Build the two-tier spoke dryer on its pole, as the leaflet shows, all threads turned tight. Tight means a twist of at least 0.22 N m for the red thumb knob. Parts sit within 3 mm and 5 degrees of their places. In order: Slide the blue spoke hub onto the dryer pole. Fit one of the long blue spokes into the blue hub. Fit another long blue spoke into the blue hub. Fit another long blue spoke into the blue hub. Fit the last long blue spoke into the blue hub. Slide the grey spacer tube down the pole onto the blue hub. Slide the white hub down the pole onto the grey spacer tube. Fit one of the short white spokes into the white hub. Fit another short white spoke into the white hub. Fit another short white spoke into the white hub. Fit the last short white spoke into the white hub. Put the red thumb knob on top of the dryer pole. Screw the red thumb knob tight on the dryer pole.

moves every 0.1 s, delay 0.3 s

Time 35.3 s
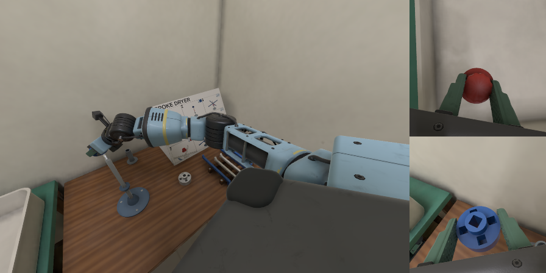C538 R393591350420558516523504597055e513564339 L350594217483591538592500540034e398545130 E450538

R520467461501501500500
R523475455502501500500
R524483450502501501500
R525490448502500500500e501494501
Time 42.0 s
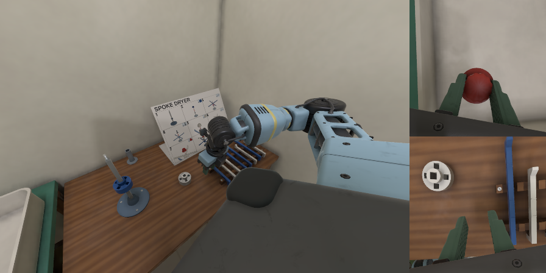C538 R510616342488599511574501567027e592552340 L350594217483591538591500540034e398545130 E450538

R505501502
hold
hold
R500507501
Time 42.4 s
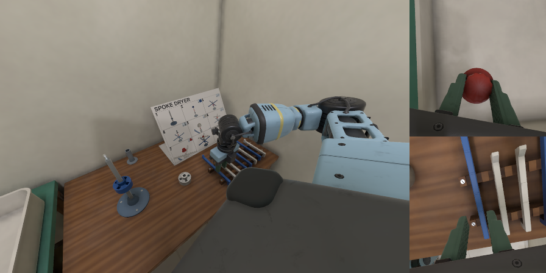C538 R518618345494600507578500562027e597550337 L350594217483591538591500540034e398545130 E450538

R500513502500501499500
R501516502
R501516501
R501517501
R500517500
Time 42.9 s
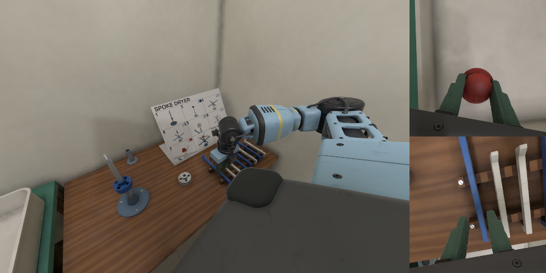C538 R518622346495600507579500562027e596551338 L350594217483591538591501540034e398545130 E450538

R499513500
R500508500
R500504501
hold
